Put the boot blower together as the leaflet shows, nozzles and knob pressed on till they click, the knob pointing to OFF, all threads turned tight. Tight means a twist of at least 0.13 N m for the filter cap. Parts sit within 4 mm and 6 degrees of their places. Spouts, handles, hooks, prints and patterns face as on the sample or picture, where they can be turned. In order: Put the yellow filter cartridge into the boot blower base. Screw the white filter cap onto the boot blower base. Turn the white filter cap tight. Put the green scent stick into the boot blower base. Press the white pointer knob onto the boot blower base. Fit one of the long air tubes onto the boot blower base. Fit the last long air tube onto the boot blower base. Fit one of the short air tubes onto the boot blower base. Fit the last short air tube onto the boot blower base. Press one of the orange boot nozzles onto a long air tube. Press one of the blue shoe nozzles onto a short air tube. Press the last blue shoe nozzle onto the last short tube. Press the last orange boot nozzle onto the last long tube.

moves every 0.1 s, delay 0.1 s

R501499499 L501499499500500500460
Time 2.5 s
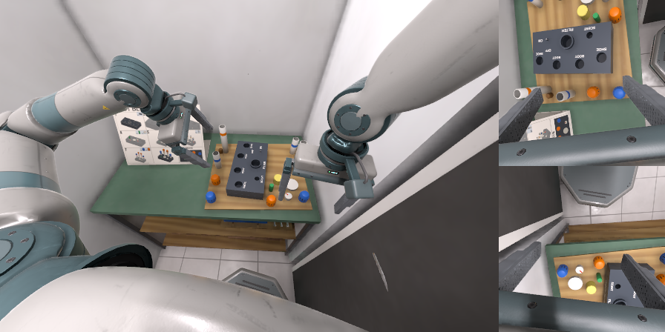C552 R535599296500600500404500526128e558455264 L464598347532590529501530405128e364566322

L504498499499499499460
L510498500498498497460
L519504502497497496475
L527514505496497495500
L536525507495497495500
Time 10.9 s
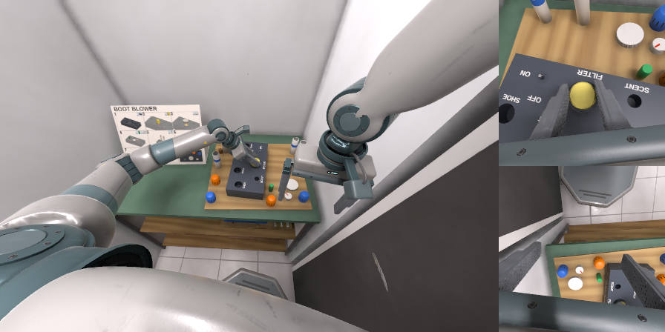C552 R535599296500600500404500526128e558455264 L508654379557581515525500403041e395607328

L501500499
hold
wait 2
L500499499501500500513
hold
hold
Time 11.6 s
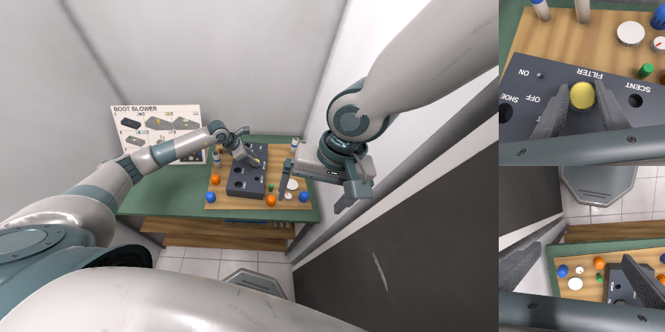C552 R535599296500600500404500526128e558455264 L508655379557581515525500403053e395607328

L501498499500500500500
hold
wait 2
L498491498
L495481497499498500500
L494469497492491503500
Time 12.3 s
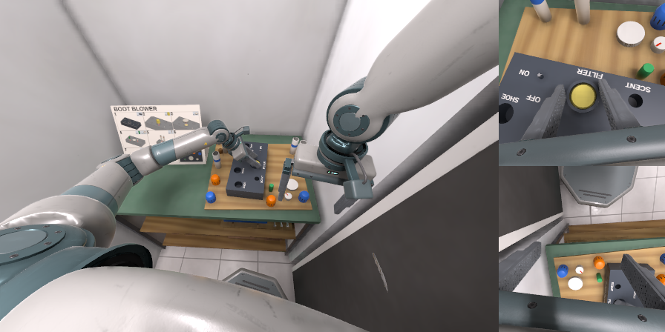C552 R535599296500600500404500526128e558455264 L508654378557581515525500403054e395607328

L497463495485482506500
L514473490481475509500
L531489483480471510530
L546508477481470511500
L552520475482469512500
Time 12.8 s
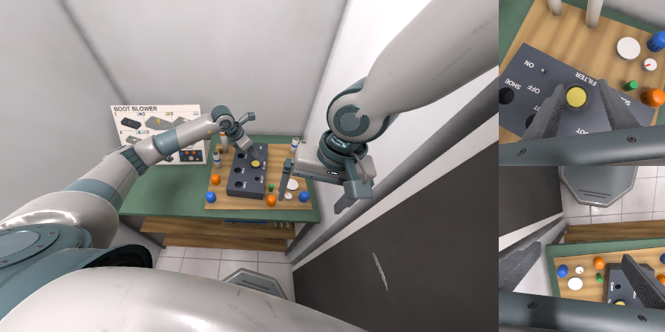C552 R535599296500600500404500526128e558455264 L510644376547587512549486414059e403603334

L554527474483468512500
L554529474485467513500
L554529474487466513500
L553529473488466513500
L550527475490466513500
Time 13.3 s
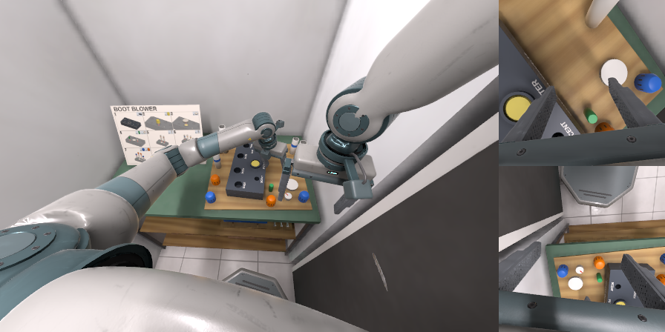C552 R534599296500600500404500526128e557455264 L531654366526596507584480449084e434609339

L544526477491466513500
L533524482493466514500
L522523486494468514500
L511516492497477510500
L505508496499487505500
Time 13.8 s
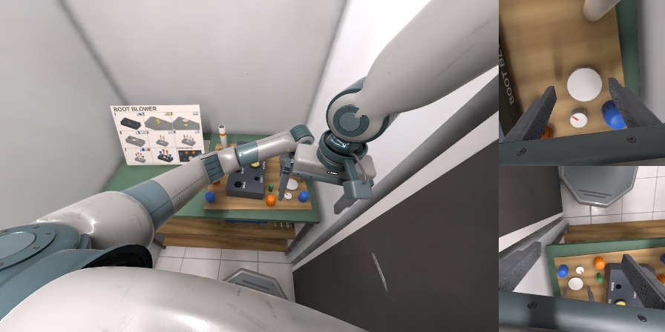C552 R534599296500600500404500526128e557455264 L548666357505600501600495497084e464612334

R499499499
hold
hold
hold
hold
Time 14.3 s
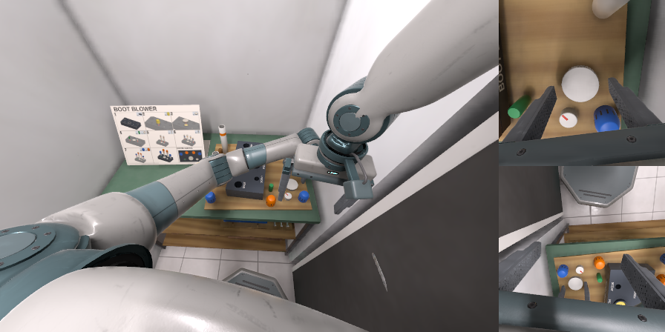C552 R534599296500600500404500526128e557455264 L549668357500600500600500508084e468612332

hold
L499499500
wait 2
L498509499
L497518499
L496520499
L498514500
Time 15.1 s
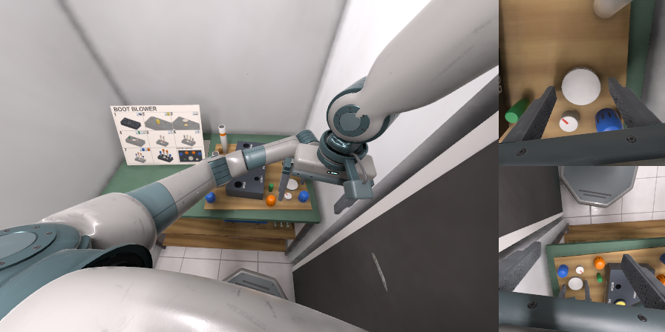C552 R534599296500600500404500526128e557455264 L549672357500600500600500508084e468613332

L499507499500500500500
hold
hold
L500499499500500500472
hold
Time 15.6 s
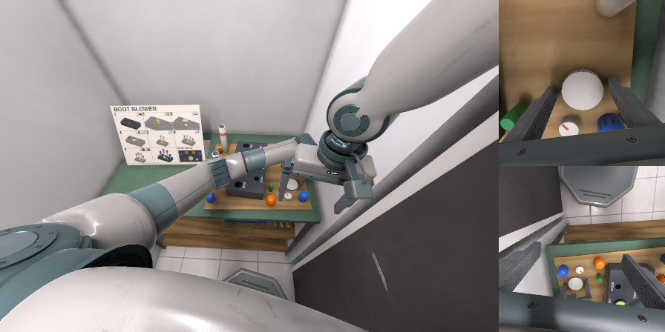C552 R534599296500600500404500526128e557455264 L548674357500600500600500508084e467614331

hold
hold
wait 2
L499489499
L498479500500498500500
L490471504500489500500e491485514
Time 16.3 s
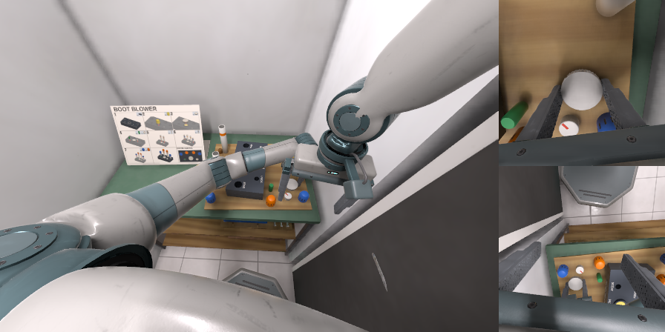C552 R534599296500600500404500526128e557455264 L548673357500600500600500508062e468614331

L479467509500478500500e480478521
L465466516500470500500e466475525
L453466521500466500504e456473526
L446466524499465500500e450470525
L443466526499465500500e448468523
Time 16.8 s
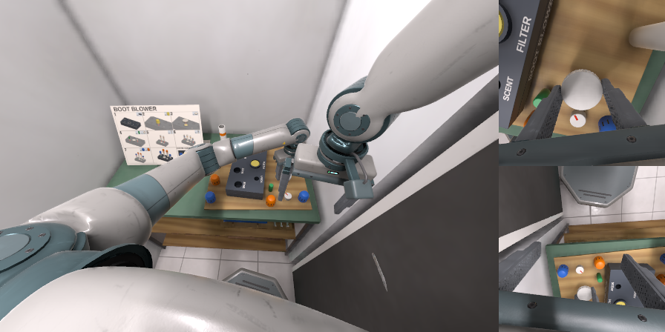C552 R534599296500600500404500526128e557455264 L537660363500600501591499542062e458606339

L443466526499465500500e448465521
L443467526499465501500e449463518
L444469526499465501500e451466513
L447475524500465501500e456475507
L460495518500464500500
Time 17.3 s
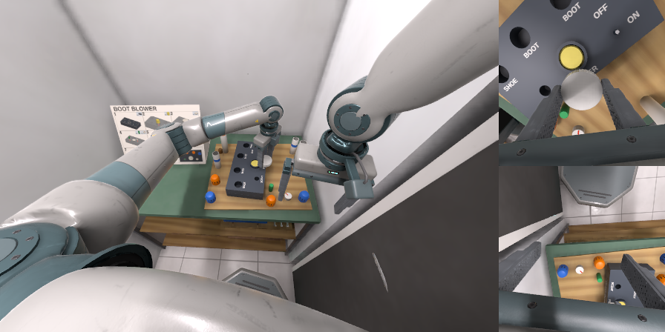C552 R534599296500600500404500526128e557455264 L514647374500600500559500580062e436592347

L475515511500466500500
L489527504500476500500
L496526501
L500517499
hold
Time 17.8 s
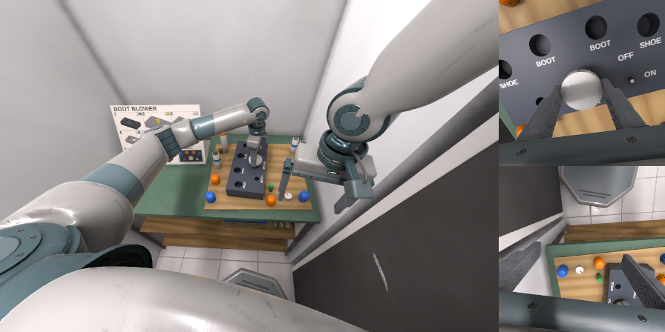C552 R535599296500600500404500526128e557455264 L505653378500600500527500596062e427593346

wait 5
L501499498
hold
hold
L501499499
L502500499
L502502499
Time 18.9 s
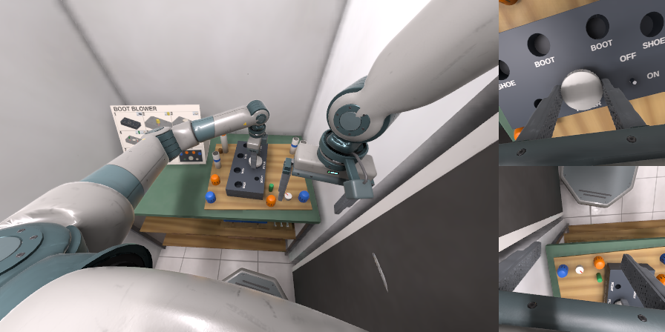C552 R535599296500600500404500526128e557455264 L505654378500600500527500596062e427595345

L501504499
L500505499
L500506499
L500506499
L500507499
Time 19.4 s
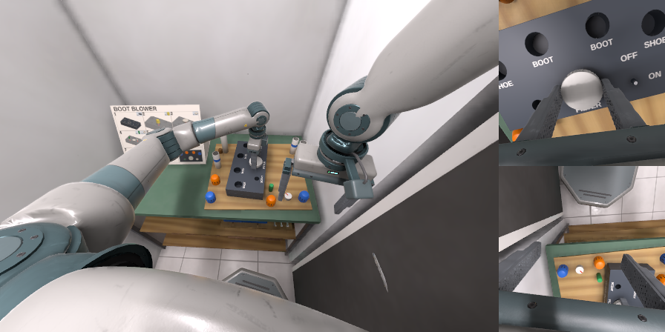C552 R535599296500600500404500526128e557455264 L506656378500600500527500596062e427595345

L500499499
hold
hold
hold
hold
